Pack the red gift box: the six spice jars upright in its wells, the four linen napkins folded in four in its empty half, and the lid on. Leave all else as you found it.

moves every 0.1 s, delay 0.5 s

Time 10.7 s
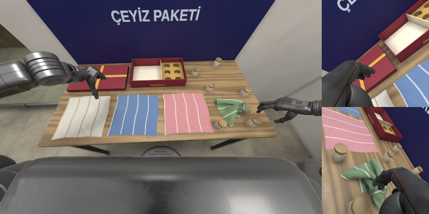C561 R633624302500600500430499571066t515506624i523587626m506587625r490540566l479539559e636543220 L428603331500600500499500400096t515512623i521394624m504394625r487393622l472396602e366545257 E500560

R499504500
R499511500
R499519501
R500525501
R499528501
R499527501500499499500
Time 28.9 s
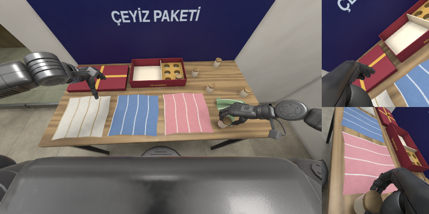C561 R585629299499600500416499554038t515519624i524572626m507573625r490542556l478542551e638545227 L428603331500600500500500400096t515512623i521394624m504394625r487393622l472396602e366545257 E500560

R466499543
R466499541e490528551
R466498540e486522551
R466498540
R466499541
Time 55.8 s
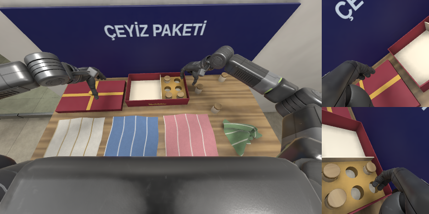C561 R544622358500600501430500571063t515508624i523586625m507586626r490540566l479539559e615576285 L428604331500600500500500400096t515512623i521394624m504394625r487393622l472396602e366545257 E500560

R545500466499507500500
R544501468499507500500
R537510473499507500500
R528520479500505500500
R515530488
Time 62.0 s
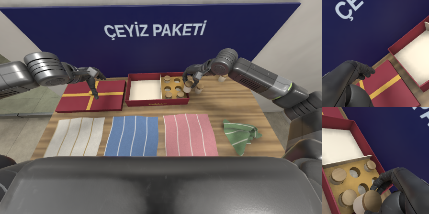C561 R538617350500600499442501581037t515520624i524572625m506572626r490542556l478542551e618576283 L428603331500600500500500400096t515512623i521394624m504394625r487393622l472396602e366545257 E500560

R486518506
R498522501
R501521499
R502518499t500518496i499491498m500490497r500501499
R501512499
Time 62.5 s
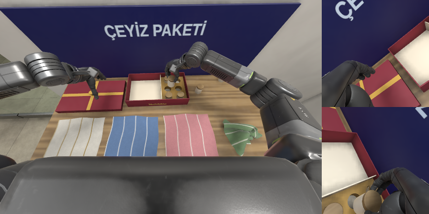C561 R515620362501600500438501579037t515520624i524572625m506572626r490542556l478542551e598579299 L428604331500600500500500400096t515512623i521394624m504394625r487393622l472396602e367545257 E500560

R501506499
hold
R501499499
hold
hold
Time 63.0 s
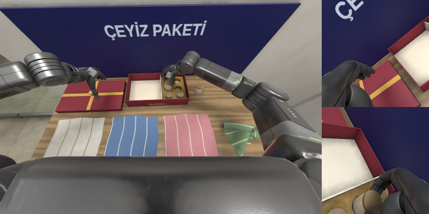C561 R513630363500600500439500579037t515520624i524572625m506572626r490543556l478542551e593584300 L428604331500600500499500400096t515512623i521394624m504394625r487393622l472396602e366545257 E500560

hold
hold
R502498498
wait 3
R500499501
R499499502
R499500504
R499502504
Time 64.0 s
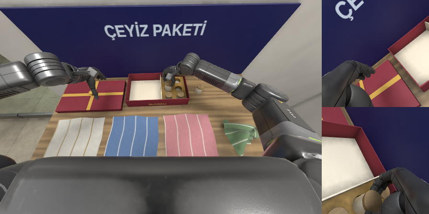C561 R514631362500600500439500579037t514520624i524572625m506572626r490543556l478542551e594585299 L428604331500600500500500400096t515512623i521394624m504394625r487393622l472396602e367545257 E500560

R500504502
R500506500
R501508499
R501508499
R501509499
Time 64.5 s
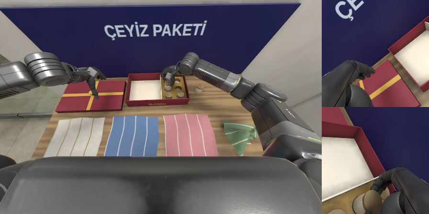C561 R513631364500600500439500579037t514520624i524572625m506572626r490543556l478542551e593585299 L428604331500600500500500400096t515512623i521394624m504394625r487393622l472396602e367545257 E500560

R501509499
R501509499
R501508499
R501506499
R501504499
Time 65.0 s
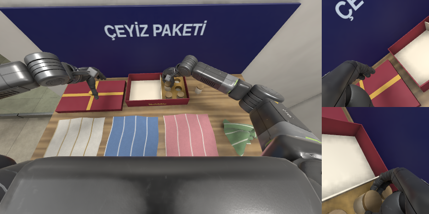C561 R513635364500600500439500579037t514520624i524572625m506572626r490543556l478542551e592586299 L428604331500600500500500400096t515512623i521394624m504394625r487393622l472396602e367545257 E500560

R501502499
hold
hold
hold
Rt501509499i499495500m500495499
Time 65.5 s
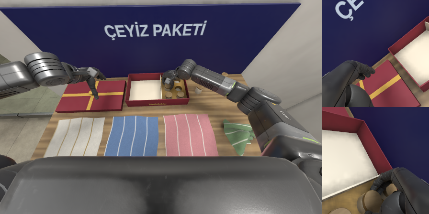C561 R513640364500600500439500579037t514520624i524572625m506572626r490543556l478542551e591588298 L428604331500600500500500400096t515512623i521394624m504394625r487393622l472396602e367545257 E500560

Rt500499500i500499500m500499500
Ri500501500m500501500
Rt500499500i500502500m500502500
Rt500499500i500503500m500503500
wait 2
Rm500501500r500499501l500499501
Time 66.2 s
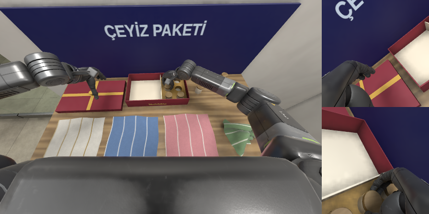C561 R513640364500600500439500579040t514517625i524572626m506573626r490543556l478542551e591589298 L428604331500600500500500400096t515512623i521394624m504394625r487393622l472396602e367545257 E500560

Rt500501500i500501500r500499502l500498504
Rr500498506l500499503
Rm500500499r500499504l501499505
hold
R501494499r500500502l501499503
R501486499e503491504
R501478500r500500502l500500501
R502475500r500500502l500500501
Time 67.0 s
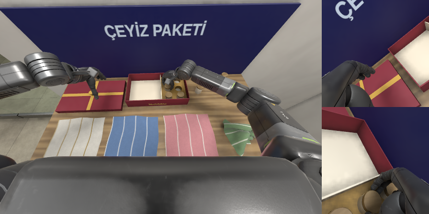C561 R513640364500600500439500579044t514517624i524576625m507576626r490541559l478540554e591589298 L428604331500600500500500400096t515512623i521394624m504394625r487393622l472396602e367545257 E500560

R501479499r500500502
Rr500500502l500500501
Rr500500502
hold
hold
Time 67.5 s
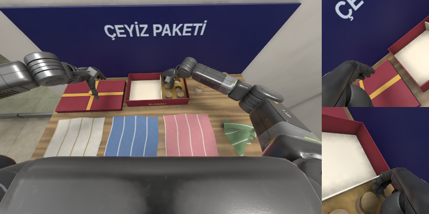C561 R513636364500600500439500579044t514517624i524576625m507576625r490541563l479539558e592586299 L428604331500600500500500400096t515512623i521394624m504394625r487393622l472396602e367545257 E500560

hold
R501491499t501498500i500503500m500503500
R503483499t501492500i500508500m500508500
R514476500500499500500t500490500i500510500m500509500
R527478499500498500500m500507500
R541485499500497500500
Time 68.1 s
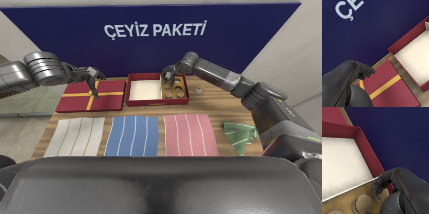C561 R513631364500600500439500579044t514517624i524576625m507576625r490541566l478539559e592584300 L428603331500600500500500400096t515512623i521394624m504394625r487393622l472396602e367545257 E500560

R550494499500497501500t500499500
R554499499499497501500
R554499499499497500500
R552499499500496500500e527490479
R553499500500496500500
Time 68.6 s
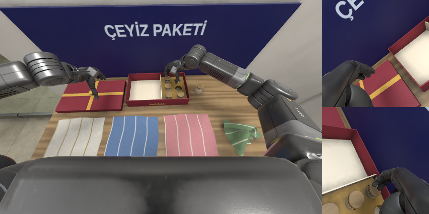C561 R520623364501600500437500578063t515508625i524586626m507586625r490541566l478539559e597580299 L428604331500600500500500400096t515512623i521394624m504394625r487393622l472396602e367545257 E500560

R553500500500497500500
R551502499500497500500
R543510499
R531521499500498500500
R516529499
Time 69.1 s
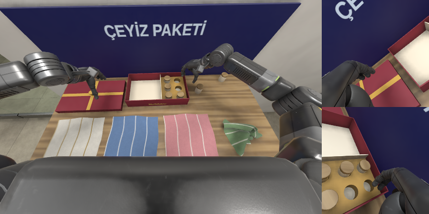C561 R545622364500600500432500574064t515507625i524586625m507586625r490541566l478539559e612577289 L428604331500600500500500400096t515512623i521394624m504394625r487393622l472396602e366545257 E500560

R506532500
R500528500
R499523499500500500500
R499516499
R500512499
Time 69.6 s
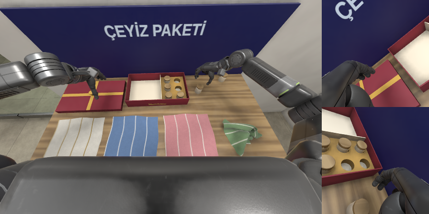C561 R566628364500600500429500571064t515507625i524586625m507586625r490541566l478539559e620576280 L428604331500600500500500400096t515512623i521394624m504394625r487393622l472396602e366545257 E500560

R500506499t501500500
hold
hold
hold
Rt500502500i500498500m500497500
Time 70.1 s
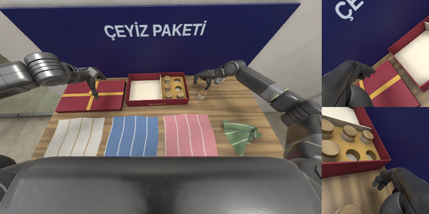C561 R567640364500600500429500571064t514507624i524586625m507586625r490541566l478539559e618581279 L428604331500600500500500400096t515512623i521394624m504394625r487393622l472396602e366545257 E500560

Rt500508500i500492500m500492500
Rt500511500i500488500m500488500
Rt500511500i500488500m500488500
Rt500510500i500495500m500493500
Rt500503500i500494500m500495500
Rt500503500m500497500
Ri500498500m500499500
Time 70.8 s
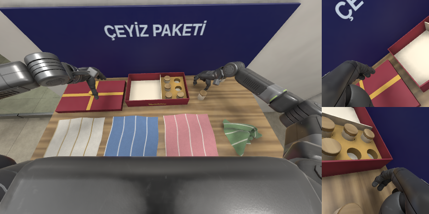C561 R567641364500600500429500571059t515510625i524584626m507583625r490541566l478539559e618582279 L428604331500600500500500400096t515512623i521394624m504394625r487393622l472396602e366545257 E500560

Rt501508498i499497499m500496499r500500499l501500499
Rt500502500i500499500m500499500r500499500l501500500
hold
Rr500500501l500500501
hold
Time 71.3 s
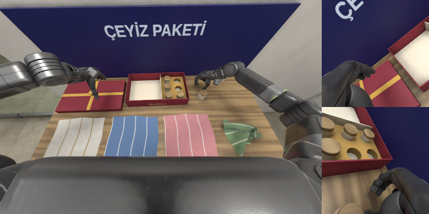C561 R567641364500600500429500571034t515522625i524570626m507570625r490541566l478539559e618582279 L428604331500600500500500400096t515512623i521394624m504394625r487393622l472396602e366545257 E500560

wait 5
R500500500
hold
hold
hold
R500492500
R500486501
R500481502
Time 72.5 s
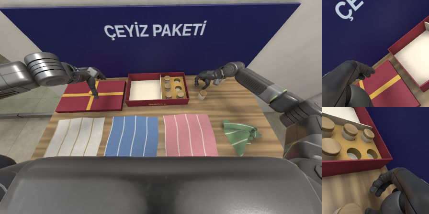C561 R567641364500600500429500571030t515524625i524569626m507569625r490540566l479539560e618582279 L428604331500600500500500400096t515512623i521394624m504394625r487393622l472396602e366545257 E500560

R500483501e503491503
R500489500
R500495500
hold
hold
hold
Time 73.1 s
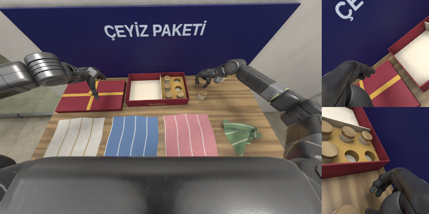C561 R566638365500600500429500571030t515524625i524569626m507569625r490540566l479539560e618581280 L428604331500600500500500400096t515512623i521394624m504394625r487393622l472396602e366545257 E500560

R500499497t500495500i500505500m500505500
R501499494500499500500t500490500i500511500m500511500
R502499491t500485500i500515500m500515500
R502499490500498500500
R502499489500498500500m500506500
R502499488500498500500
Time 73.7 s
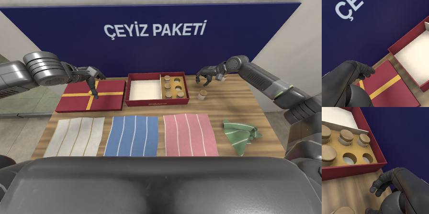C561 R566634365500600500429500571031t515523625i524570626m507570625r490540566l479539560e619578280 L428603331500600500500500400096t515512623i521394624m504394625r487393622l472396602e366545257 E500560

R502499488500498500500i500501500
R503498488500498500500
R502498489500498500500
R503499488500498500500
R502500488500498500500
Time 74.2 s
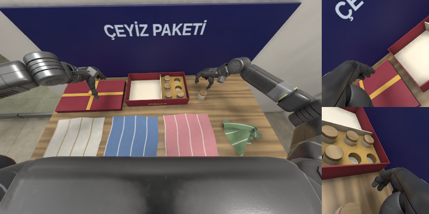C561 R567634361500600500428500569061t515509625i524584626m507585625r490540566l479539560e621578277 L428603331500600500500500400096t515512623i521394624m504394625r487393622l472396602e366545257 E500560

R502500489500498500500
R502501490500498500500
R502503491499498500500
R501508493
R501511497
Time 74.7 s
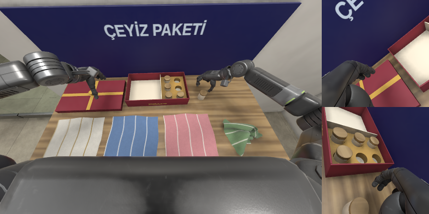C561 R568634355500600500425500566062t515508625i524585626m507585625r490540566l479539560e624577273 L428603331500600500500500400096t515512623i521394624m504394625r487393622l472396602e366545257 E500560

R500513499
R500512500
R500511499
R500507500
R500503500
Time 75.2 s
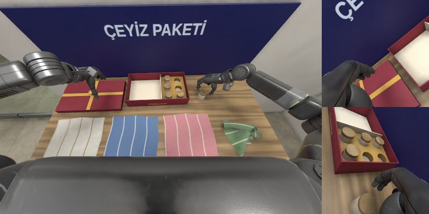C561 R569636351500600499423500564062t515508625i524585626m507585625r490540566l479539560e626576270 L428603331500600500500500400096t515512623i521394624m504394625r487393622l472396602e366545257 E500560

hold
hold
hold
Rt500505500i500495500m500494500
Rt500511500i500489500m500489500
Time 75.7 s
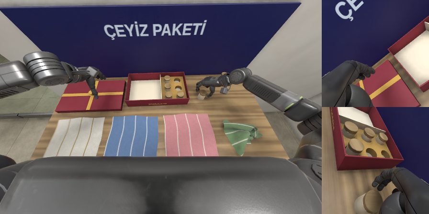C561 R569642351500600499423501564062t515508625i524585626m507585625r490540566l479539560e625579270 L428603331500600500500500400096t515512623i521394624m504394625r487393622l472396602e366545257 E500560

Rt500511500i500489500m500488500
Rt500511500i500489500m500490500
Rt500499500i500494500m500495500
Rt500502499i499499499m500499499r500500499
Rt501510498i499497499m499497498r500500497l500500498
Rt502518497i499495499m499495498
Rt501517497i499493499m500493498r500500497l501500497
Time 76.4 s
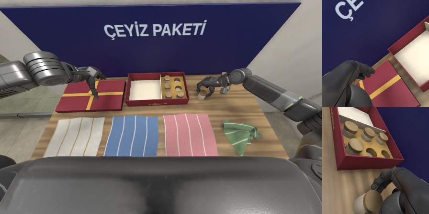C561 R569642351500600499423501564043t515517625i524576626m507575625r490540566l479539560e625579270 L428603331500600500500500400096t515512623i521394624m504394625r487393622l472396602e366545257 E500560

Rt501517497i499490498m500490498r500500497
Rr500500497l501501497
Rr500500497
Rt501518496r500500497l500500498
Rr500500497l500500498
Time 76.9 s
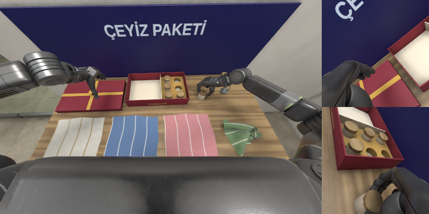C561 R569642351500600499423501564039t515519624i524573625m506573625r490540564l479539558e625579270 L428603331500600500500500400096t515512623i521394624m504394625r487393622l472396602e366545257 E500560

hold
Rr499501498l500501498
hold
R500498500
R500492500t500517496r500501499l500501499
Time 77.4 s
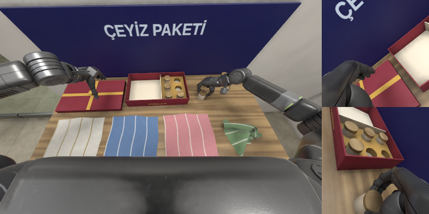C561 R569642351500600499423500564038t515519624i524572625m506572625r491540560l479540554e625579270 L428603331500600500500500400096t515512623i521394624m504394625r487393622l472396602e366545257 E500560

R500484500
R500474499
R500467499r500502499
R500462500
R498463502e503486503
R490466508500498501500e497489511
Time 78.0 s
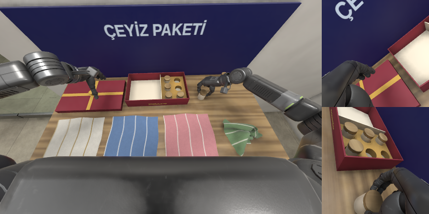C561 R569640351500600499423500564038t515519624i524572625m506572625r490541557l478541552e625579270 L428603331500600500500500400096t515512623i521394624m504394625r487393622l472396602e366545257 E500560

R481471515500495500500
R470481525500492500500
R462491531500491500500
R457497535500491500500
R458498534500491500500
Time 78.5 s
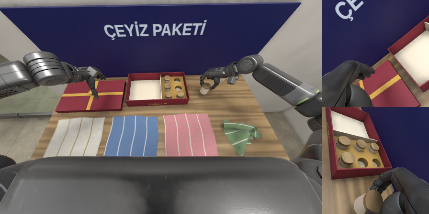C561 R568622352500600500423500564038t514519624i524572625m506572625r490543556l478542551e626572272 L428603331500600500500500400096t515512623i521394624m504394625r487393622l472396602e366545257 E500560

R458498534501490500500
R459498533501490500500
R460502532501490500500
R464506529501491500500
R476513519501494500500
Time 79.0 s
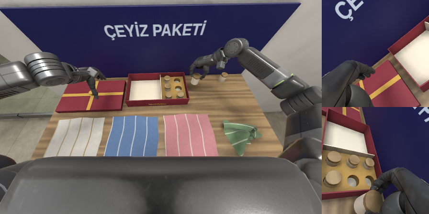C561 R552618365500600499415500553038t514519624i524572625m506572625r490543556l478542551e615574287 L428604331500600500500500400096t515512623i521394624m504394625r487393622l472396602e366545257 E500560

R489518509
R498522502
R501522500
R501519499e497506499
R501513499
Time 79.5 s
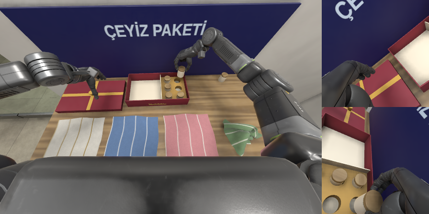C561 R532620381500600499407500538038t514519624i524572625m506572625r490543556l478542551e591575304 L428604331500600500500500400096t515512623i521394624m504394625r487393622l472396602e367545256 E500560

R501506499
hold
R501499499
hold
hold
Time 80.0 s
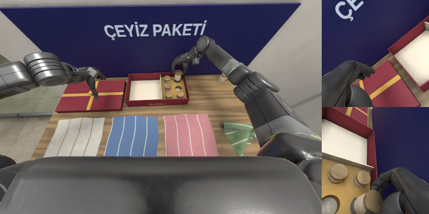C561 R530631383500600500407500537038t514519624i524572625m506572625r490543556l478542551e584578306 L428604331500600500500500400096t515512623i521394624m504394625r487393622l472396602e366545256 E500560

hold
hold
R502498499
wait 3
R500500499
R500502499
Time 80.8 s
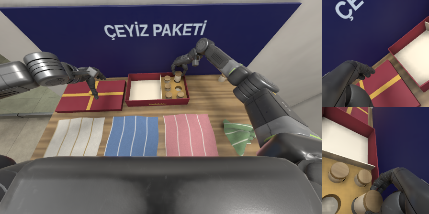C561 R530632383500600500407500537038t514519624i524572625m506572625r490543556l478542551e584579306 L428604331500600500500500400096t515512623i521394624m504394625r487393622l472396602e366545256 E500560

R500505498
R500507498
R500507499
R501507499
R501508499
R501508499
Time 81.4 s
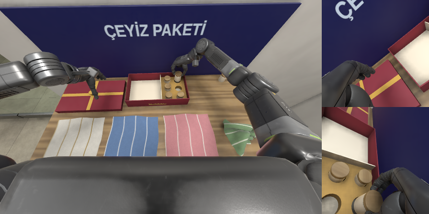C561 R530632383500600500407500537038t514519624i524572625m506572625r490543556l478542551e584579306 L428604331500600500500500400096t515512623i521394624m504394625r487393622l472396602e366545256 E500560

R500508499
R501507499
R501507499
R501504499
hold
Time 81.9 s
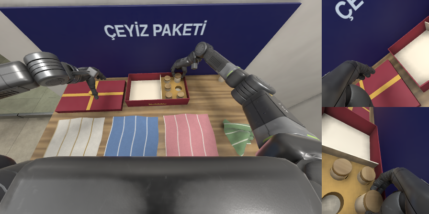C561 R530637383500600500407500537038t514519624i524572625m506572625r490543556l478542551e583581305 L428604331500600500500500400096t515512623i521394624m504394625r487393622l472396602e366545256 E500560

hold
hold
R501499499t501509499i500496500m500495499
Rt500501500i500499500m500499500
Rt500499500i500501500m500501500
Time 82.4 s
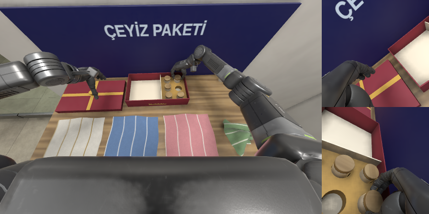C561 R530640383500600500407500537038t514519624i524572625m506572625r490543556l478542551e582583305 L428604331500600500500500400096t515512623i521394624m504394625r487393622l472396602e366545256 E500560

Rt500499500i500502500m500502500
Rt500499500i500502500m500502500
Rt500499500i500502500m500502500
Rt500499500
hold
Rt500501500i500501500m500501500r500498502l500499501
Rr500499504l501497503
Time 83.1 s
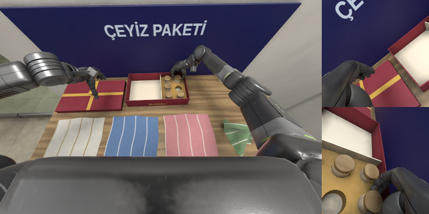C561 R530641383500600500407500537042t514517624i524573626m506574626r490543556l478542551e582583305 L428604331500600500500500400096t515512623i521394624m504394625r487393622l472396602e366545256 E500560

Rt501501500r500497504l501498505
Rr500499506l500500504
R501494499l500500503
R501485499
R501478500l500500501
R501475500r500500501l500500501
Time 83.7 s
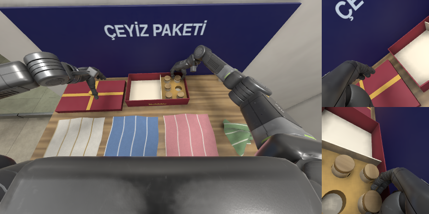C561 R530640383500600500407500537045t514517624i524576626m506576626r490541559l479539554e582583305 L428604331500600500500500400096t515512623i521394624m504394625r487393622l472396602e366545256 E500560

R501481499r500500502l500500502
R501489499
Rl501500501
Rr500500501
hold
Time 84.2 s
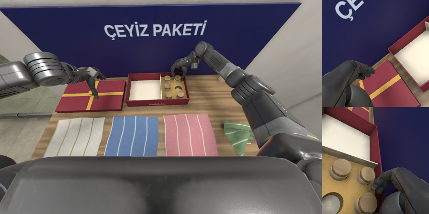C561 R530635383500600500407500537044t515517624i524576626m506576626r490541564l478539557e583581305 L428604331500600500500500400096t515512623i521394624m504394625r487393622l472396602e366545256 E500560

R501498498500501500500t500498500i500503500m500502500
R504492496500503500500t500492500i500508500m500508500
R508487495500507500500t500492500i500509500m500508500
R514482494500512500500e525492492
R518481493500515500500t500497500
R522485495500517500500
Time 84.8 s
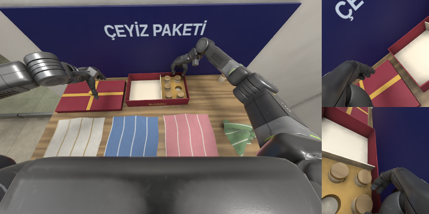C561 R530631383500600500407500537044t515517624i524576626m506577626r490540566l479539559e584579306 L428604331500600500500500400096t515512623i521394624m504394625r487393622l472396602e366545256 E500560

R522492497500517500500
R524497499500517500500
R524498499500517500500
R525498500500518500500
R524499499500517500500
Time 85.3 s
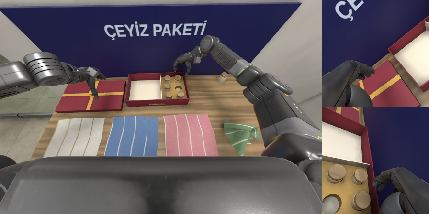C561 R535625381500600500414500551061t515509624i524585626m506585626r490540566l479539559e593577303 L428603331500600500500500400096t515512623i521394624m504394625r487393622l472396602e366545256 E500560

R524499499500517500500
R525498499500517500500
R525497500500517500500
R525498500500517500500e512494492
R524498499500517500500
